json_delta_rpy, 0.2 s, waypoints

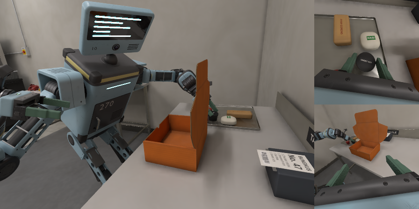R 330 -380 242, 61 72 -34, 77 -63 4, 110. L 601 253 50, 67 -9 -73, -13 -99 0, 57. Base. Camera 828 -599 376, -54 78 -30, 83 55 -8

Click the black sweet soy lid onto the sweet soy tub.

{"right": {"position": {"x": -0.2, "y": 0.1, "z": -0.2}}, "left": {"position": {"x": -1.4, "y": 0.1, "z": 0.9}, "rotation": {"roll": 0.0, "pitch": -0.1, "yaw": 0.0}, "grip": 0.62}}
